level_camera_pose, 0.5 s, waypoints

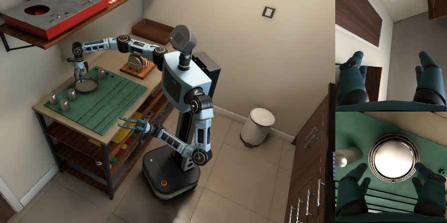R -503 1164 1431, -1 100 0, 16 0 99, 98, tips 19 -57 131, 19 57 131, -19 57 131, -19 -57 131. L -99 979 848, -63 -67 -38, 76 -45 -46, 112, tips 19 66 131, 19 -66 131, -19 -66 131, -19 66 131. Base. Camera 2128, 7 72 69, 100 -10 0
R374791608499600500516500599098t500500500i500500500m500500500r500500500 L475745462437433462576455454112t500500500i500500500m500500500r500500500 B500500500

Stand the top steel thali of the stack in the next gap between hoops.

R377796609500600500516500599099 L475745462436433461576454454112
